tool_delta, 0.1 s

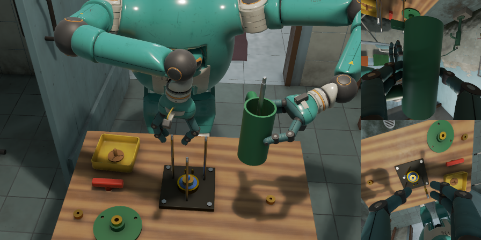R -20 805 818, -7 100 5, -96 -8 28, 37, tips 0 -27 145, 12 26 146, -12 26 147. L 187 739 779, -90 22 -39, 40 0 -92, 67, tips 0 43 145, 12 -40 146, -12 -42 147. Base. Camera 1049, 0 67 74, 100 1 0

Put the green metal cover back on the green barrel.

R544537516502501449500t500500500i500500500m500500500 L496499500500500500485t500453482i500540488m500541488 B500500500
